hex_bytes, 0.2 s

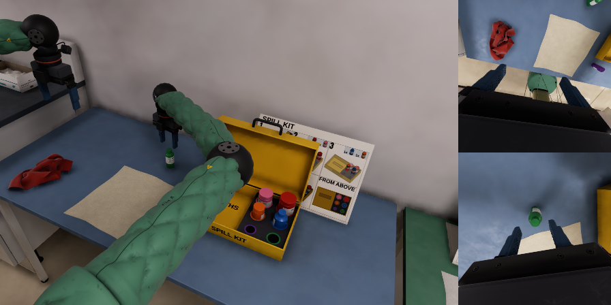R -197 747 1017, 0 100 0, 82 0 -57, 56. L -494 498 870, 0 100 0, 91 0 -41, 110. Base. Camera 1634, 4 61 79, 100 -6 0

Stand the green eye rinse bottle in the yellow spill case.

7FB80684F8008008007D980380C7FF800800800000800800800
